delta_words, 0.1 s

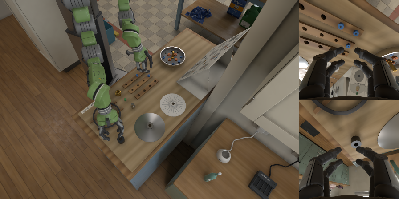R -161 855 289, 13 91 -40, 95 0 31, 36, tips 18 -26 146, 18 26 147, -18 26 147, -18 -26 147. L -1 863 707, 32 94 -11, 35 -1 94, 25, tips 18 21 147, 18 -20 147, -18 -20 146, -18 20 147. Base. Camera 1835, 2 87 49, 100 -2 0

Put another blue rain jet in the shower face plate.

R right 0 close 1t500500500i500500500m500500500r500500500 L left 36 down 14 near 8 cw 2 open 1t500500500i500499500m500500500r500500500 B500500500
